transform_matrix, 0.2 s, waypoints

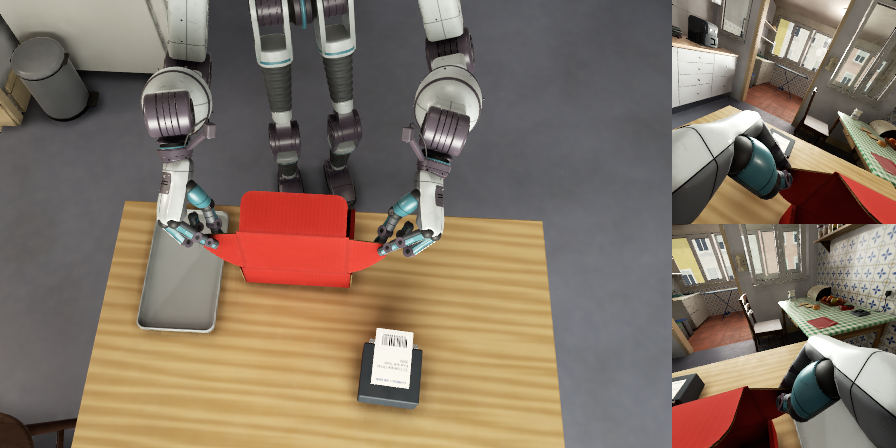R 604 -294 199, 42 44 -79, 72 -69 1, 0, tips 20 47 153, 25 66 155, 9 54 91. L 689 36 198, 23 -76 -61, -96 -29 -1, 0, tips 20 -46 153, 25 -64 155, 8 -54 87. Camera 1110 -155 1295, -40 9 -91, 20 98 1
right matrix: 0.548 0.721 0.425 0.604 0.574 -0.693 0.436 -0.294 0.609 0.005 -0.793 0.199; gripper: 0.000; thumb: 0.020 0.047 0.153; index: 0.025 0.066 0.155; middle: 0.009 0.054 0.091
left matrix: 0.167 -0.958 0.232 0.689 -0.585 -0.286 -0.759 0.036 0.794 -0.009 -0.608 0.198; gripper: 0.000; thumb: 0.020 -0.046 0.153; index: 0.025 -0.064 0.155; middle: 0.008 -0.054 0.087

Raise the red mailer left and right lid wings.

right matrix: 0.631 0.603 0.488 0.595 0.481 -0.798 0.364 -0.281 0.609 0.005 -0.793 0.200; thumb: 0.023 0.054 0.150; index: 0.027 0.056 0.152; middle: 0.009 0.054 0.087
left matrix: 0.256 -0.902 0.348 0.675 -0.552 -0.432 -0.713 0.028 0.794 -0.009 -0.608 0.199; gripper: 0.001; thumb: 0.022 -0.054 0.151; index: 0.027 -0.054 0.152; middle: 0.008 -0.054 0.083
